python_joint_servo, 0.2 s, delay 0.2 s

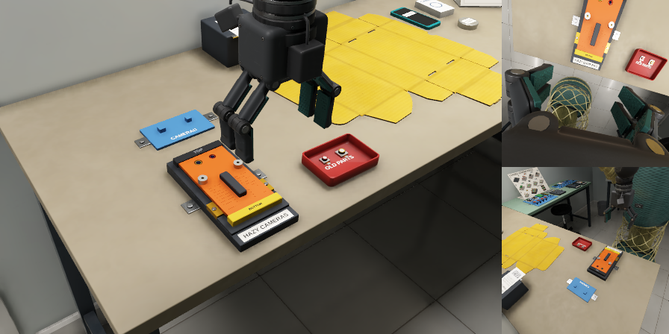R joints 131 21 66 108 -55 -74 67, 612 65 187, 0 0 -100, 13 -99 0, 105. Torso joints 471. Base. Camera 205 328 536, 67 -37 -64, -48 -88 1
arm.servo_j([2.289, 0.361, 1.150, 1.892, -0.957, -1.284, 1.168])
arm.gripper.move(0.105)
torso.move(0.471)
base.move(0.000, 0.000, 0.000)

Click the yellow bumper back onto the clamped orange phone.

finish()
